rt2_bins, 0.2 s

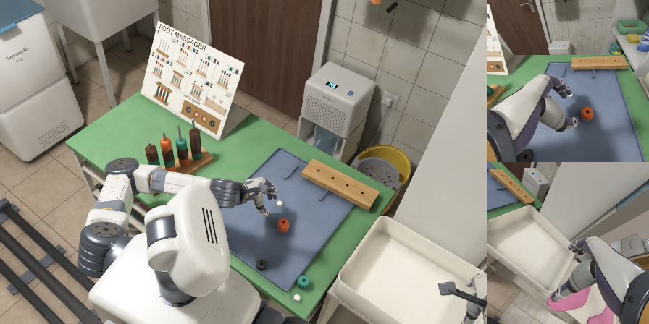R 355 -518 272, 0 0 -100, 100 0 0, 96, tips 15 -12 123, 21 106 124, 4 106 125, -13 107 122, -28 104 102. L 495 16 110, 13 -48 -87, -97 -26 0, 50, tips 15 -14 124, 23 -79 125, 6 -79 125, -10 -40 66, -21 -39 59. Base. Camera -203 -269 1186, 57 31 -76, 48 -88 0

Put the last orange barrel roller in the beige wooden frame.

0 128 128 128 128 128 128 0 128 128 128 128 128 128 128 128 128 128 128 128 128 128 128 129 105 110 128 128 134 123 128 128 128 128 128 128 128 128 128 128 128 128 128 128 128 128 128 128
